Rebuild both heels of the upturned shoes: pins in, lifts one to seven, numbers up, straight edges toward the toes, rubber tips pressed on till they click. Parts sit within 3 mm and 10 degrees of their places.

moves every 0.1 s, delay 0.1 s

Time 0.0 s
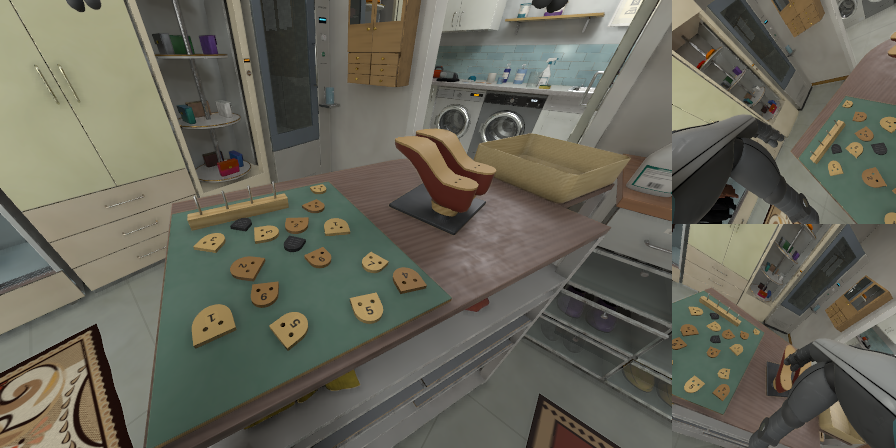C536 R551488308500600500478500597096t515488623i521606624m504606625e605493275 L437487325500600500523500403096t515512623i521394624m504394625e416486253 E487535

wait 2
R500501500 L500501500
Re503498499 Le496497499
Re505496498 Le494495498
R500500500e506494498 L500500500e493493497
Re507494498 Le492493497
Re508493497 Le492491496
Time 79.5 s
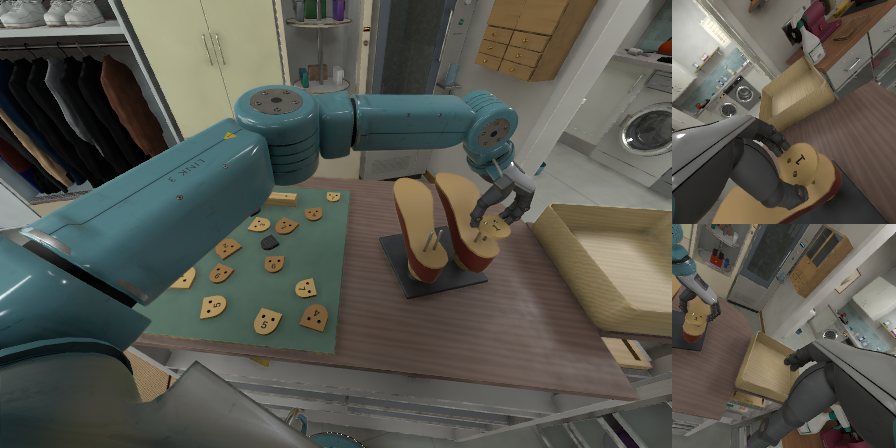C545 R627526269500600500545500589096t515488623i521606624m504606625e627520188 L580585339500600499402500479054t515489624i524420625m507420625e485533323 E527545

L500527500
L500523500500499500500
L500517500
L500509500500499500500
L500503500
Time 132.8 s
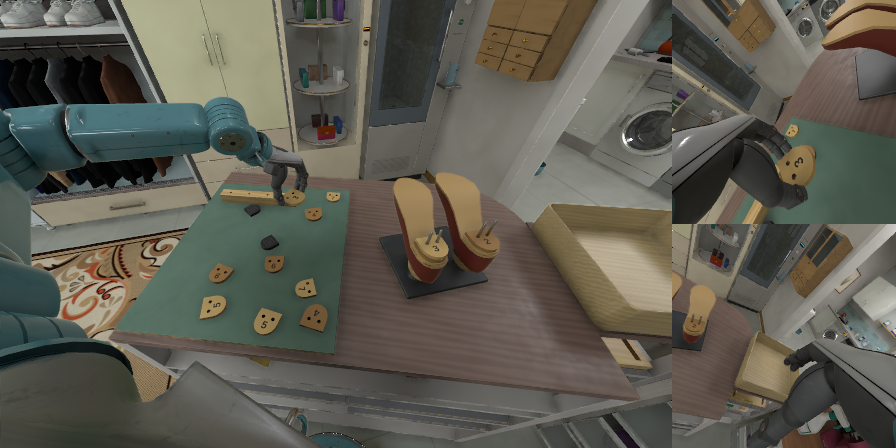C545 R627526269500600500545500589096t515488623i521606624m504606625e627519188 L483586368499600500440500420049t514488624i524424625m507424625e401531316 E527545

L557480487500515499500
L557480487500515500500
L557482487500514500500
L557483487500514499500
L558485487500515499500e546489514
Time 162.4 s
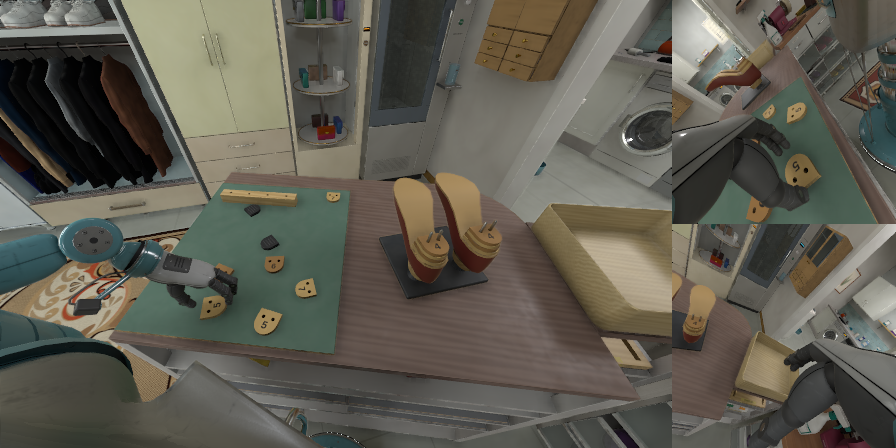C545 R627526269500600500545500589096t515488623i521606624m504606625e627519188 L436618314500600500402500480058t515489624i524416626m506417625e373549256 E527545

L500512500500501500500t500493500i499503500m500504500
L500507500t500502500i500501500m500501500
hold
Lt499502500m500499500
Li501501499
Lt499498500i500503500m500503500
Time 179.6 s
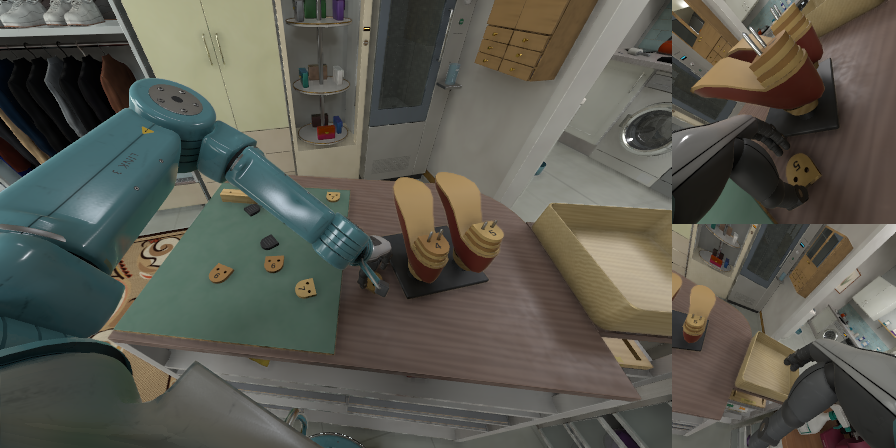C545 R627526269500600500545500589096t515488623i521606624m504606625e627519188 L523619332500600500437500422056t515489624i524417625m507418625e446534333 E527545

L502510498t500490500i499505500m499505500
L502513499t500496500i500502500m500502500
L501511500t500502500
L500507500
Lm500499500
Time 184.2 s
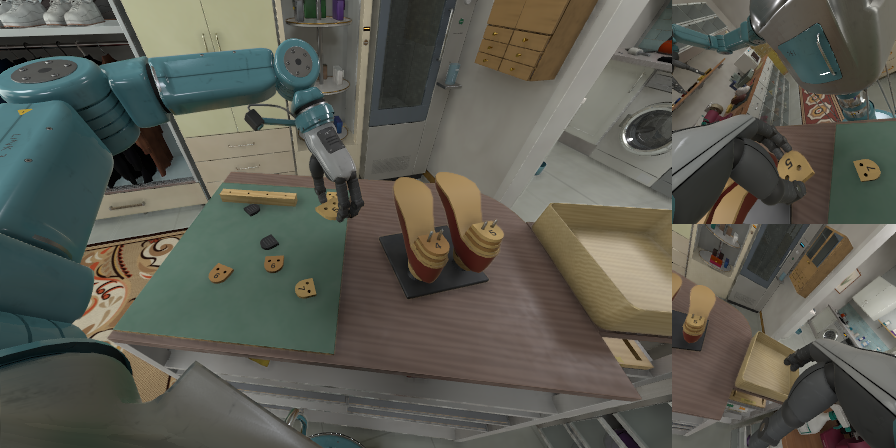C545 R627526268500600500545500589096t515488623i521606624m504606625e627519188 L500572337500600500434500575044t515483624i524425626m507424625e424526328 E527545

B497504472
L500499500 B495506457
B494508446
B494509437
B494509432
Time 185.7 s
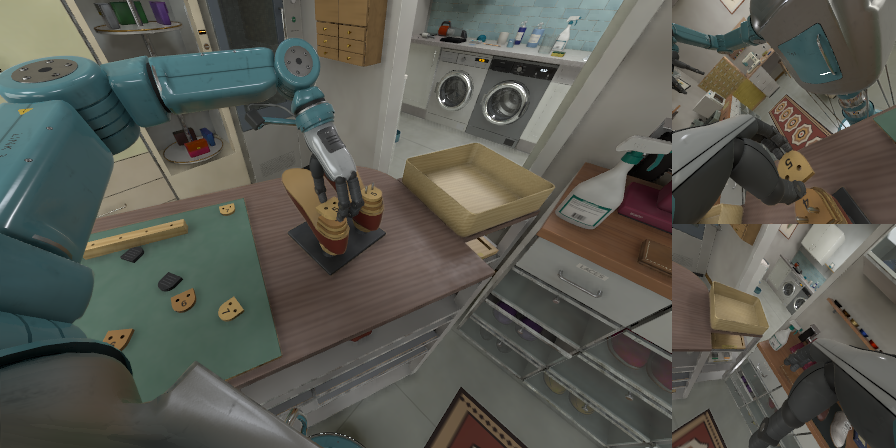C545 R627526268500600500545500589096t515488623i521606624m504606625e627519188 L501572337500600500434500575044t515483624i524425626m507424625e424526328 E527545

hold
hold
hold
L500502500
L500504500
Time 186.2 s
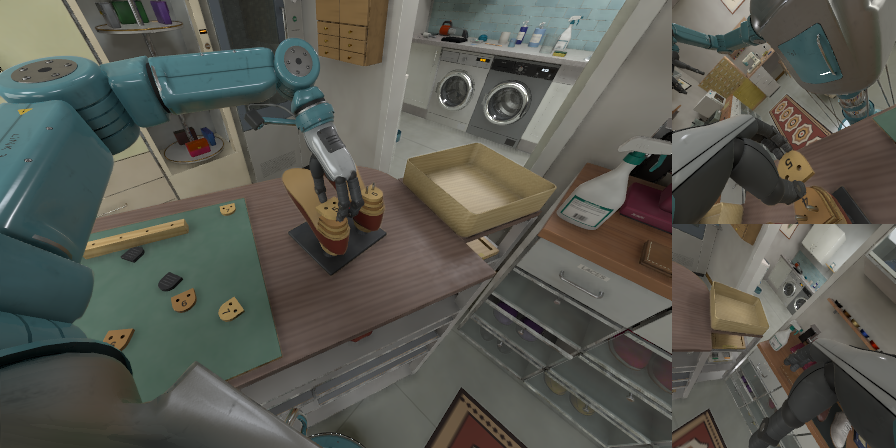C545 R627526268500600500545500589096t515488623i521606624m504606625e627519188 L501573337500600500434500575044t515483624i524425626m507424625e424526328 E527545

L500508500
L500511500500501500500
L500508500
hold
hold
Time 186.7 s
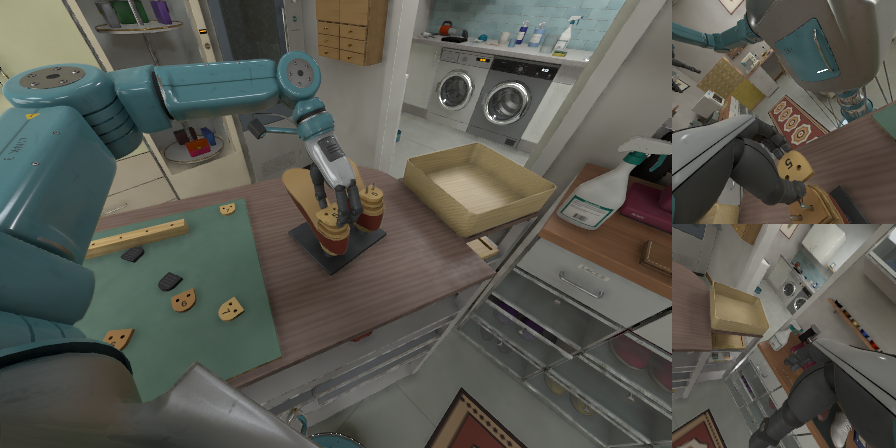C545 R627526268500600500545500589096t515488623i521606624m504606625e627519188 L501576337500600500435500576044t515483624i524425626m507424625e424528328 E527545

L500500500
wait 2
L501501505500499500500
L501501512500498500500
L501502520500498500500
L501503524500497500500
L501505519
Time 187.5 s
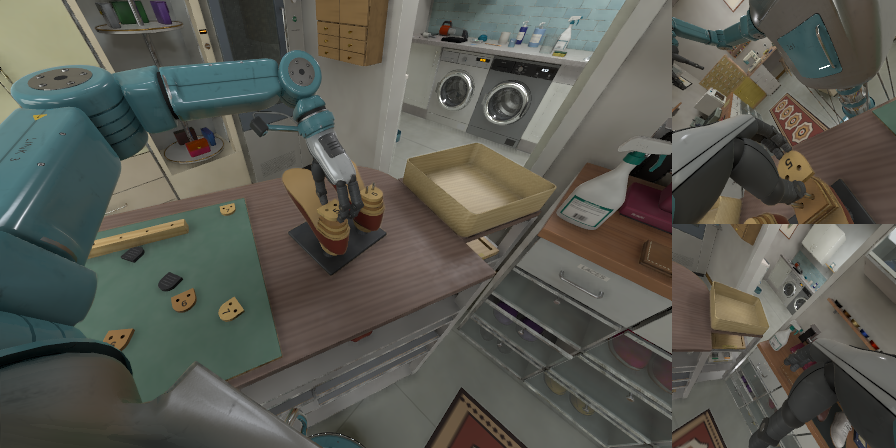C545 R627526268500600500545500589096t515488623i521606624m504606625e627519188 L501577345500600500432501573044t515483624i524425626m507424625e427529329 E527545

L501507511
L500508504
L500509501
L500512500e500500500
L500515500500502501500e503503501
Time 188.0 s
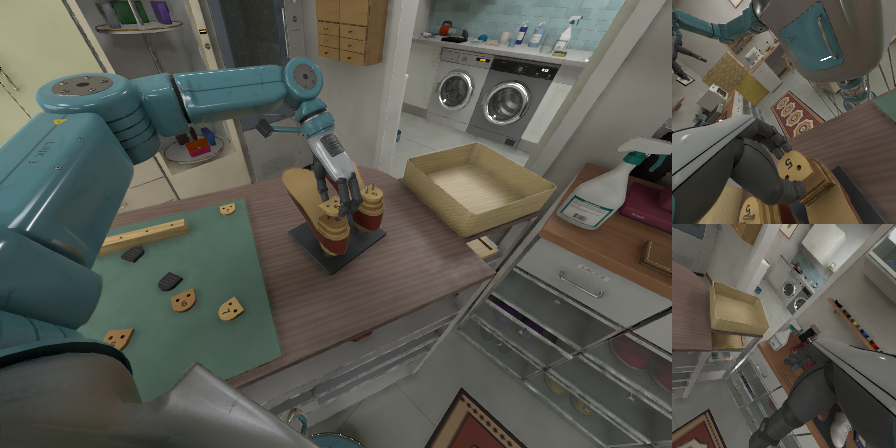C545 R627526268500600500545500589096t515488623i521606624m504606625e627519188 L501581348500600500432500573044t515483624i524425626m507424625e428531330 E527545

L500514500500503500500e504505502
L500513500
L500508500500501500500
hold
hold
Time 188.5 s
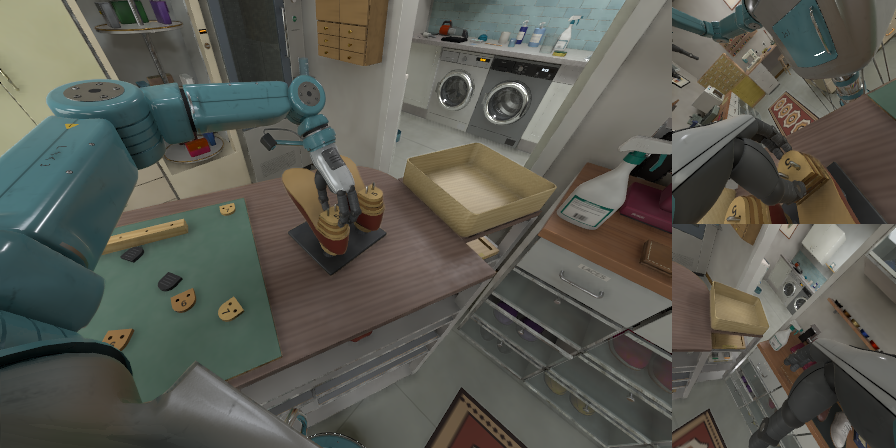C545 R627526268500600500545500589096t515488623i521606624m504606625e627519188 L501586348500600500434500575044t515483624i524425626m507424625e429532330 E527545

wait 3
L500500500t500494499i499503499m500502500
L500500501t500499500i500501500m500501500
L499500501t500501500i500499500m500499500
L499499501t500501500i500498500m500498500
L500494500t500502500i500498500m500498500
L499489500t500503500i500497500m500497500
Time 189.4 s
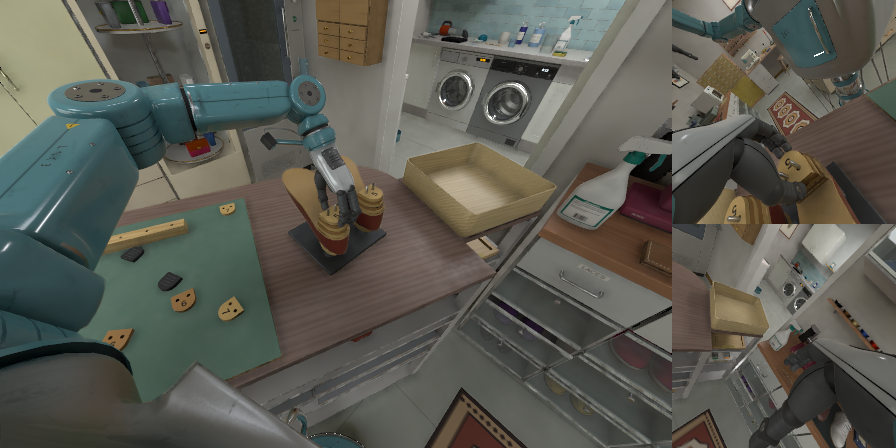C545 R627526268500600500545500589096t515488623i521606624m504606625e627519188 L501585348500600500434500575048t515485624i524422626m507422625e429532330 E527545

L495485498t500504500i500495500m500496500
L489485495500499500500i500496500m500497500
L477490488500497500500
L465497483500494500500
L454505478500490500500e445502475
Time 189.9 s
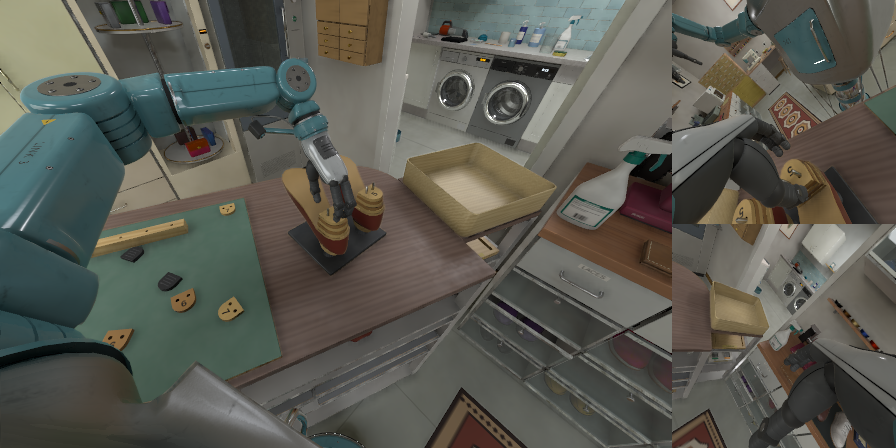C545 R627526268500600500545500589096t515488623i521606624m504606625e627519188 L492580344500600500431500572056t515489624i524418626m507418625e418531326 E527545

L449510476500487500500
L448514474499486500500
L448516474499486500500
L448517475500486500500
L448518475500485500500
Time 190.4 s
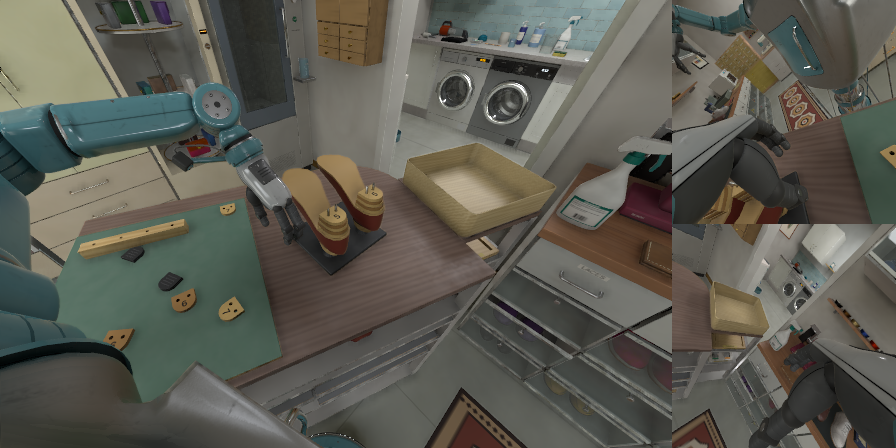C545 R627526269500600500545500589096t515488623i521606624m504606625e627519188 L467586332500600500416500555056t515489624i524418626m507418625e389537304 E527545

L448519475499485501500
L448519475499485501500e471517437
L449519476500486500500e476516434
L449519475500486500500e483513433
L449520475499486501500e489510435
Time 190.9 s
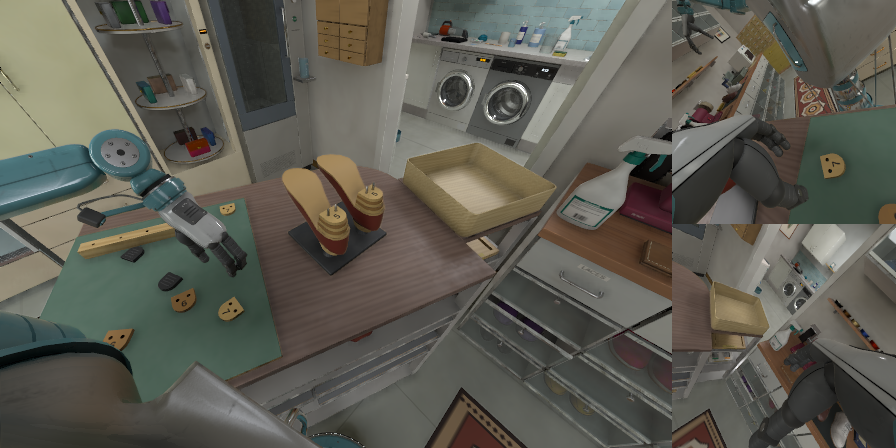C545 R627526268500600500545500589096t515488623i521606624m504606625e627519188 L440596319501600501405500530056t515489624i524418626m507418625e373545270 E527545

L449520475499485501500e497510438
L449521476500485500500
L449521476500486500500
L450521475500486501500
L452521476499487501500
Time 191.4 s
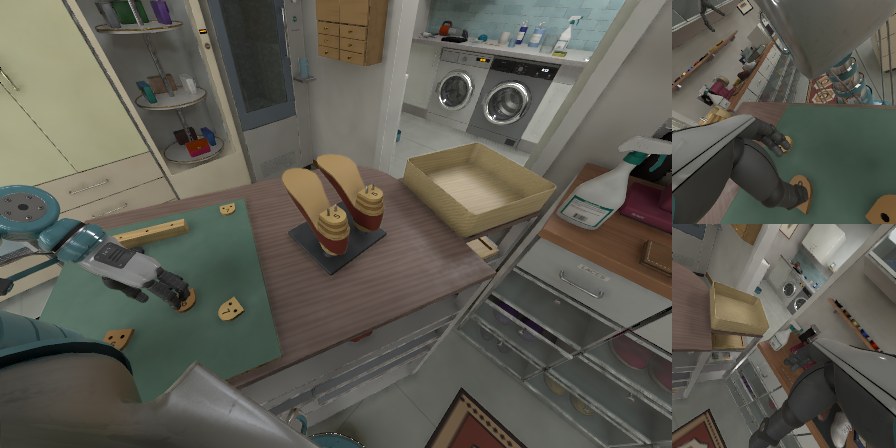C545 R627526268500600500545500589096t515488623i521606624m504606625e627519188 L410608304500600500400500501056t515489624i524418626m507418625e375548240 E527545

L459519480499490501500e507495473
L467516484500493500500e503486487
L477511489e500484496
L486507494500499501500e499489500
L494504497e499494502
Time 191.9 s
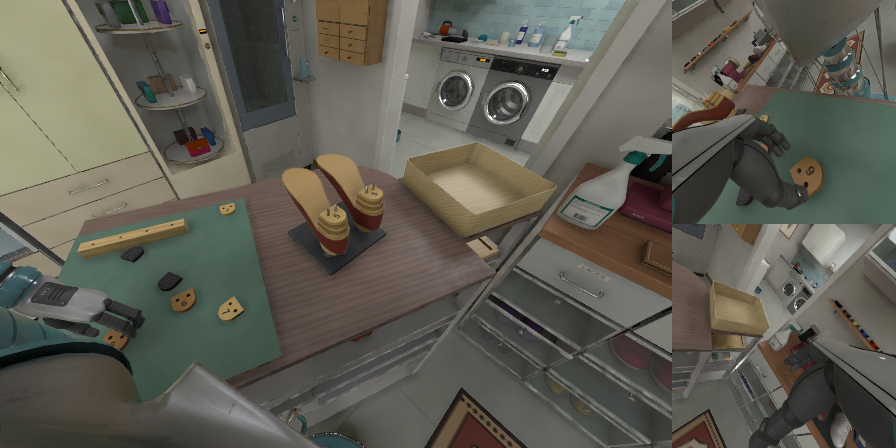C545 R627526269500600500545500589096t515488623i521606624m504606625e627519188 L395616296500600500400500490056t515489624i524418626m507418625e376544232 E527545

L498501499
hold
Le499495502
L500500501
hold
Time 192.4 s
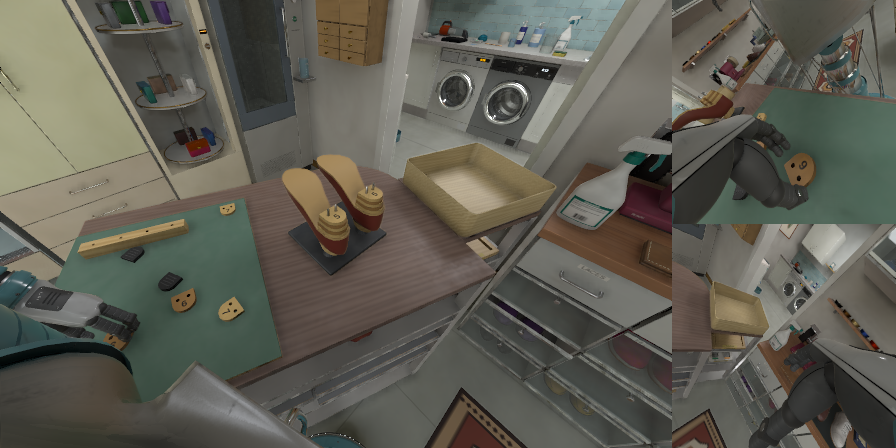C545 R627526269500600500545500589096t515488623i521606624m504606625e627519188 L394616296500600500400500490056t515489624i524418626m507418625e376542233 E527545

hold
hold
L500505500t500496500i499501500m500501500
L500510500t501487499i499506500m500506499
L501513501500501500500t500496500i500501500m500502500
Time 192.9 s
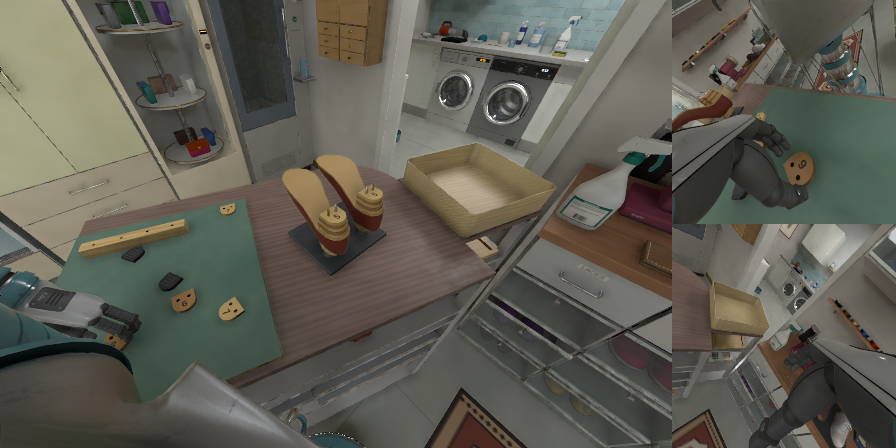C545 R627526269500600500545500589096t515488623i521606624m504606625e627519188 L394618296500600500400500490049t515484624i524420626m507420625e376542233 E527545

L501512501t500502500i500501500
L500507500
hold
Lt500503500
L499503500t500503500
Lt500499500i500503500m500502500
L499502500t500496500i500505500m500505500
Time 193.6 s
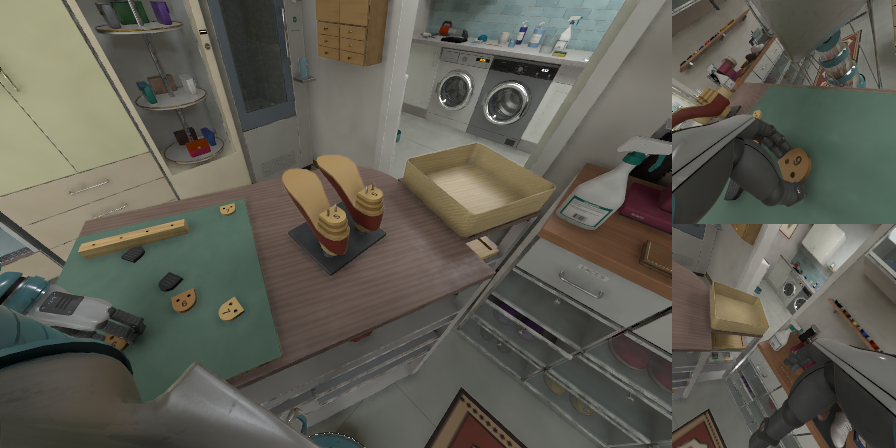C545 R627526269500600500545500589096t515488623i521606624m504606625e627519188 L395621297500600500400500491048t515484624i524421625m507422625e375544235 E527545

L499501500
Li500505500m500505500
Lt500501500i500505500m500499500
Li500506500
Li500506500
